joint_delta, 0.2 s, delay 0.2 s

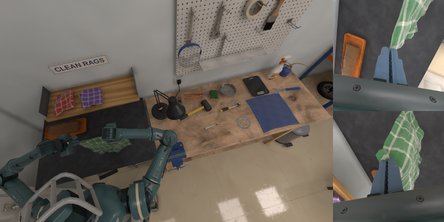R joints 103 38 -68 116 -88 99 -12, 419 -99 336, 37 16 -92, -93 1 -37, 2. L joints 107 44 -73 119 95 -98 -9, 413 130 336, 38 -11 -92, -92 -10 -37, 2. Torso joints 473. Base. Camera 30 -377 1218, 47 -6 -88, -20 -98 -4

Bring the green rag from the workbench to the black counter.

R485501496514519502515498 L482512501516524501502498
